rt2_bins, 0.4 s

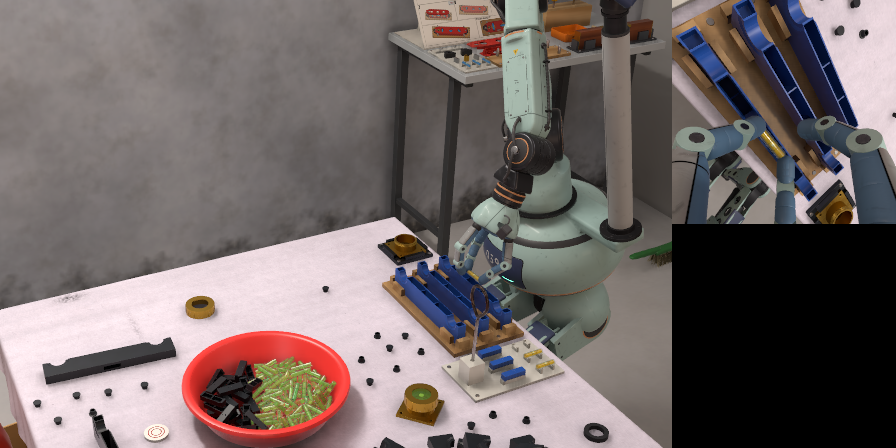R 316 249 80, 43 -2 -90, 41 -89 21, 37, tips 0 -28 146, 19 11 145, -24 16 147. Base. Camera 1342 1534 1068, -43 -76 -48, -87 48 1

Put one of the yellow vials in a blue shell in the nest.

0 128 129 121 128 128 125 215 128 128 128 128 128 128 128 128 128 128 128 128
